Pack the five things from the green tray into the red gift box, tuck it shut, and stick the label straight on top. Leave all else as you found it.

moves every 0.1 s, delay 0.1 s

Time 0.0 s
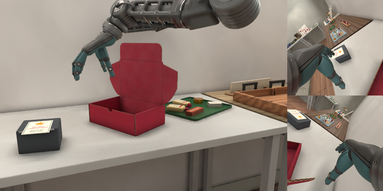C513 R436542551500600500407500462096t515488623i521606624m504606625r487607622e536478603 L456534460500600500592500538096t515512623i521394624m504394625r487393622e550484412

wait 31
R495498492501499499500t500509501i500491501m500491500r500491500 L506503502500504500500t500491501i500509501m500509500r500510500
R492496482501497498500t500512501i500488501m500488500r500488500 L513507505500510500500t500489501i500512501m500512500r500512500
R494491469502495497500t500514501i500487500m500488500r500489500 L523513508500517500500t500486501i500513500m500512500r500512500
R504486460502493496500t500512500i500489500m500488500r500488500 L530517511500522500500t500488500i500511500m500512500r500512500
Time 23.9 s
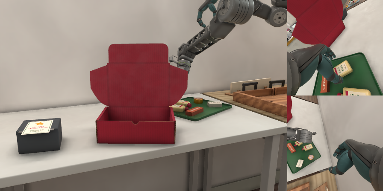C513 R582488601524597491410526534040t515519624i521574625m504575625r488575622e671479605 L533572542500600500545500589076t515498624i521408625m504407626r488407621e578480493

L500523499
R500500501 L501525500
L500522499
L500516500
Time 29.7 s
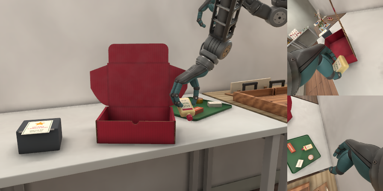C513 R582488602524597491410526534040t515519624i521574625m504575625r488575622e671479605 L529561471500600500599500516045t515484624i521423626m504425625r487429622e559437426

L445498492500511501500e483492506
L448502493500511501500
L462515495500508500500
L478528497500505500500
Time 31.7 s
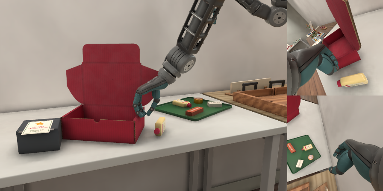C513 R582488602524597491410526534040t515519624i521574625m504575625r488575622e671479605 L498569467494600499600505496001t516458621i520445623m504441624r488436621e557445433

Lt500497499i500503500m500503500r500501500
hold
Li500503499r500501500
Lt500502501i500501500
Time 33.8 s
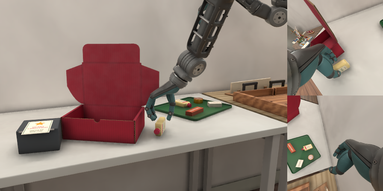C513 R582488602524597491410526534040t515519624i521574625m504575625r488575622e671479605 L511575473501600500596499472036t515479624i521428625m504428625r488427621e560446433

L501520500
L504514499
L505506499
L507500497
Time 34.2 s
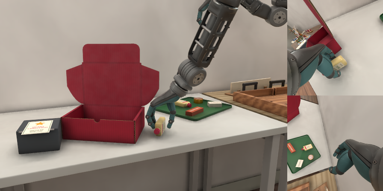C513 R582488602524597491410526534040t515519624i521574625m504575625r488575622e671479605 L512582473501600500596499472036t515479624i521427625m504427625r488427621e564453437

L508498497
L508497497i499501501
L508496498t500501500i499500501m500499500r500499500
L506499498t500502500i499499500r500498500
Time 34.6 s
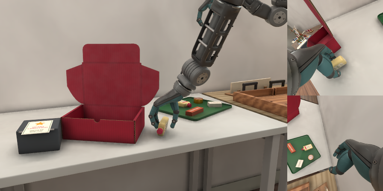C513 R582488602524597491410526534040t515519624i521574625m504575625r488575622e671479605 L515581472501600500596499473037t515479624i521427626m504427625r488427621e565453436

L503503499t500501500i500500499r500499500
L501506500t500503500i500497500m500497500r500497500
L500507501t500501500i500499500m500499500r500499500
L500508500t500513500i500488500m500488500r500488500
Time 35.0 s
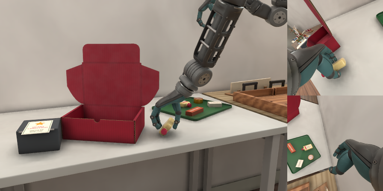C513 R582488602524597491410526534040t515519624i521574625m504575625r488575622e671479605 L516582472501600500596499473042t515481624i521425625m504425625r488425621e566453435

L501508500t501519500i500484500m500484500r500483500
L502507500t501520499i500486500
L501505499t501514498
L501503499t500505499
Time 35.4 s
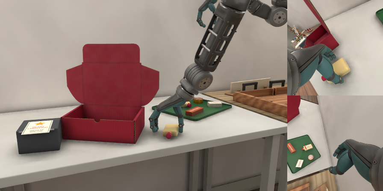C513 R582488602524597491410526534040t515519624i521574625m504575625r488575622e671479605 L517585471501600500596499472077t515501624i521409626m504409625r488408621e568456438

L503501499t500497500
L504501499t499494501
L504500499
L504500499
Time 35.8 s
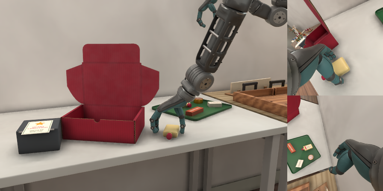C513 R582488602524597491410526534040t515519624i521574625m504575625r488575622e671479605 L518586471501600500596499473077t515500624i521408626m504409625r488408621e569457438

L503500499
L503500499t500499500
L503500499
hold
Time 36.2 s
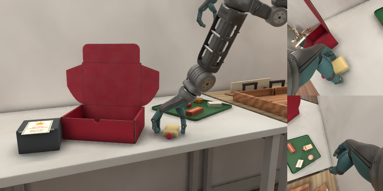C513 R582488602524597491410526534040t515519624i521574625m504575625r488575622e671479605 L519586471501600500596499473075t515499624i521408626m504409625r488408621e570456437

L501500500
hold
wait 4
L500500499
hold
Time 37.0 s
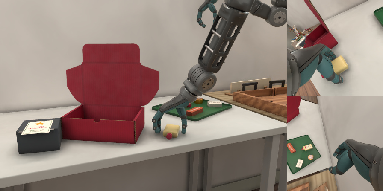C513 R582488602524597491410526534040t515519624i521574625m504575625r488575622e671479605 L520586471501600500596499473075t515498624i521408626m504409625r488408621e570456437

hold
hold
L501501500501498500500
L502501499501497500500t500495500i500504500m500505500r500505500
L502501499500497500500
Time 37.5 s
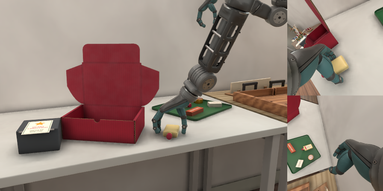C513 R582488602524597491410526534040t515519624i521574625m504575625r488575622e671479605 L520586470501600501597499474074t515498624i521408626m504409625r488408621e570456437

Lt500495500i500504500m500505500r500505500
Lt500495500i500504500m500505500r500505500
Lt500495500i500504500m500505500r500505500
Lt500495500i500504500m500505500r500505500
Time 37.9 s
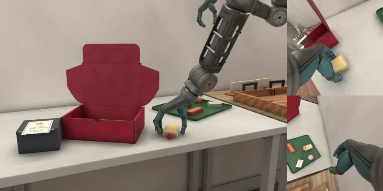C513 R582488602524597491410526534040t515519624i521574625m504575625r488575622e671479605 L520586470501600500597499476061t515491624i521414626m504416625r488415621e571457437

Lt500496500i500504500m500505500r500505500
Lt500496500i500504500m500505500r500505500
Lt500496500i501505500m500505500r500505500
Lt500496500i501505500m500500499r500505500
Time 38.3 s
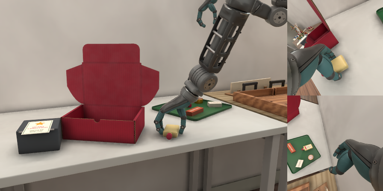C513 R582488602524597491410526534040t515519624i521574625m504575625r488575622e671479605 L520586470501600500597499476051t515486624i521419626m504421625r488421621e571457437

Lt500501500i500505500m500499500r500505500
Lt499500500i500501500m500501500r499500500
Lt500493499i500503499m500503500r500501500
Lt501485498i500506499m500505499r500501500
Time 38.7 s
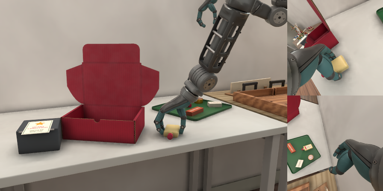C513 R582488602524597491410526534040t515519624i521574625m504575625r488575622e671479605 L520586470501600500597499476050t515487624i521423626m504422625r487423622e571457437

L500499500t501481497i500509499m500505499r501502500
L500494500r500503500
L499486500t501482498i499510499m500506499
L499477500e488479485
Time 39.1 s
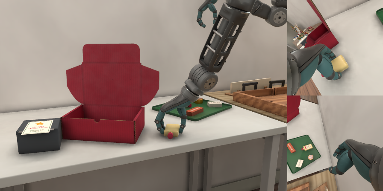C513 R582488602524597491410526534040t515519624i521574625m504575625r488575622e671479605 L521585470501600500597499476047t515484624i521423625m504423625r487423622e570456437

L499472499r501504499e487475483
L499475499t500482497i500511498e489478486
L500482500e491484491
L500491500e494492496
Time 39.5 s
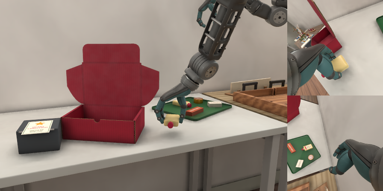C513 R582488602524597490410526534040t515519624i521574625m504575625r488575622e671479605 L520575470501600500597499476046t516485625i521423625m504423625r488424622e566447431

Le497497499
hold
hold
hold
hold
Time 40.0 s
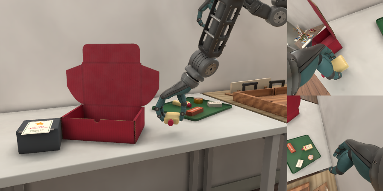C513 R582488602524597491410526534040t515519624i521574625m504575625r488575622e671478605 L520574470501600500597499476046t516485625i521423625m504423625r488424622e565445430

L499490500
L496481500t498482497i500510499r500502500
L484472500
L472469501500499500500
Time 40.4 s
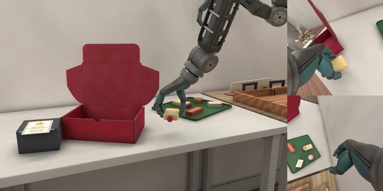C513 R582488602524597491410526534040t515519624i521574625m504575625r488575622e671478605 L519569470501600500597499476046t515485625i521423626m504423625r488424622e563442428

L460469501500498500500
L454473501500498500500
L449479502500498500500
L447486502500498500500
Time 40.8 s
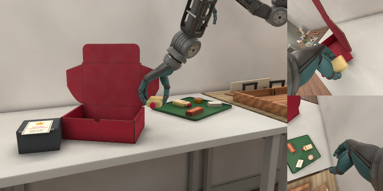C513 R582488602524597491410526534040t515519624i521574625m504575625r488575622e671478605 L503558471501600500598499478046t515485625i521423626m504423625r488423622e553432427

L446495502500498500500
L447504502500498501500
L451513502500498501500
L458520502500498500500
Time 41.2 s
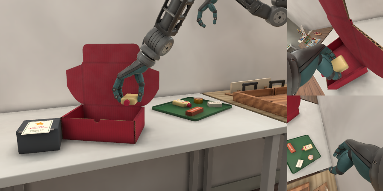C513 R582488602524597491410526534040t515519624i521574625m504575625r488575622e671478605 L481557471500600501598500481046t515485625i521423626m504423625r488423622e547434433

L471528502
L485535502
L496540501
L499539501t501482497i500510498r500504499
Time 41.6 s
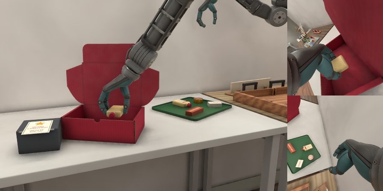C513 R582488602524597491410526534040t515519624i521574625m504575625r488575622e671478605 L471570471501600501598499482046t514485625i521423626m504423625r488423622e544447446

L499532500
L498525499499500501500
L493516497499500502500
L500515500500499501500t500486498i500507499m500504499r500502500
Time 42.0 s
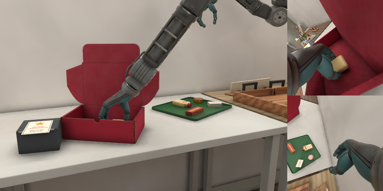C513 R582488602524597491410526534040t515519624i521574625m504575625r488575622e671478605 L470582471500600501598500482046t515485625i521423625m504423625r487424622e547462463

L506511501500499499500t500495500i500502500m500501500r500501500
L508507501t500501500i500499500m500499500r500499500
Lt500503500i500497500m500497500r500497500
Lt500505500i500495500m500495500r500495500
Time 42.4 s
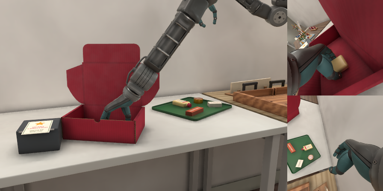C513 R582488602524597491410526534040t515519624i521574625m504575625r488575622e671478605 L471586472501600501598500483049t516486625i521422626m504422626r487423622e546465478

Lt500505500i500494500m500494500r500493500
Lt500503500i500497500r500495500
Lm500496500
Lt500499500
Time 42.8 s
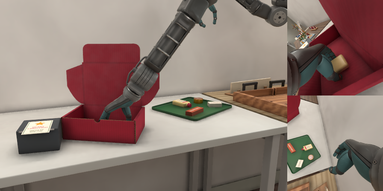C513 R582488602524597491410526534040t515519624i521574625m504575625r488575622e671478605 L471586472501600501599500483060t515491625i521416626m504416625r487416622e546465478

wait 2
Lm501500500
L499499499m500501500
L496494498e505497473
L497489498e508492453
L501486497t500497500i500505500m500505500r500505500
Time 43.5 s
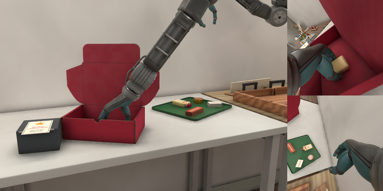C513 R582488602524597491410526534040t515519624i521574625m504575625r488575622e671479605 L470584472501600501599499483059t515490625i521416626m504416625r487416622e546465475

L501481501t500501500i500512500m500512500r500512500
L501473502t499500500i500504500m500505500r500506500
L501463498t500492499i500502499r500504500e491463454
L504458498500500500500t500498500i500504500m500504500r500504500e493459456
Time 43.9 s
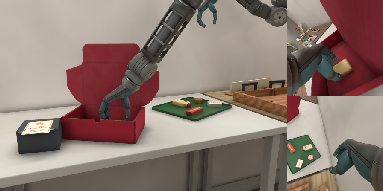C513 R582488602524597490410526534040t515519624i521574625m504575625r488575622e671478605 L471575471500600500599500483050t515489625i521424626m504424625r487424622e546456455

L514466498t500490500e499465463
L524479496t500495500
L532491493t500495500
L534497492t500495499i500503499m500502499
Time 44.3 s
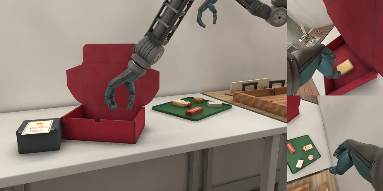C513 R582488602524597490410526534040t515519624i521574625m504575625r488575622e671479605 L477563470500600500599500483037t515480625i521429626m504428625r487428622e546442439

L531501492t501487497i500507498m500504499
L527505493t500499500i500499500m500500501
L517511496500501500500i500497501m500499501
L508515498
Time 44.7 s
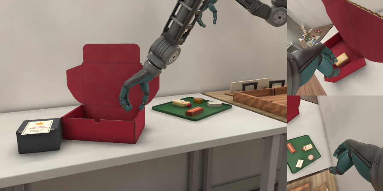C513 R582488602524597490410526534040t515519624i521574625m504575625r488575622e671479605 L489564467500600500599500483028t516474624i521431625m504430625r487429622e552440433

L502518500
L500518501
L500517500
L500514500
